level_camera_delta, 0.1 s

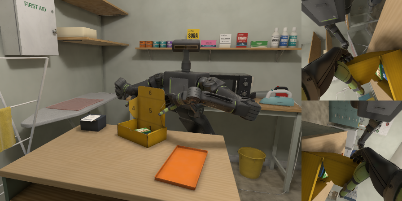R -58 283 1156, 16 50 -85, 99 -4 16, 96, tips 16 -32 113, 21 85 127, 4 80 126, -12 81 122, -28 83 109. L 51 282 1055, -87 49 9, -9 2 -100, 94, tips 18 29 116, 21 -80 125, 4 -80 126, -13 -81 121, -28 -84 109. Base. Camera 445, 0 21 98, 100 -1 0

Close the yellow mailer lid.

R503500482502494492500t501501501i500500500m500500500r500500500l500500500 L482500503509506498497t496497501i500500501m500500500r501501501l500500500 B500500500
